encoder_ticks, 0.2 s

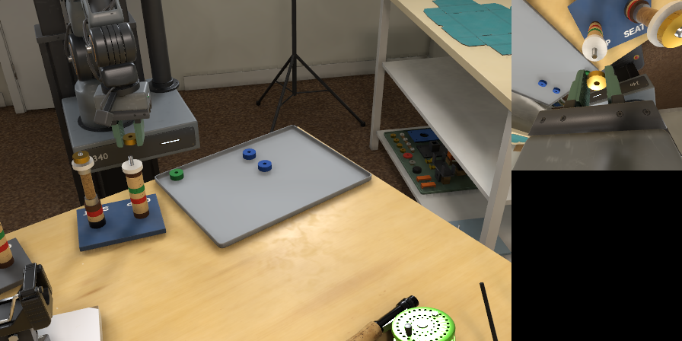R joints -1 2 126 0 52 -161, 394 8 184, 0 0 -100, -31 -95 0, 27. Torso joints 412. Base. Camera 1396 -92 729, -79 28 -55, 36 93 -4
2034,2066,3481,2050,2643,218,27,412,0,0,2048

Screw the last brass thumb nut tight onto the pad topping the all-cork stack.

2037,2073,3473,2051,2643,217,21,412,0,0,2048
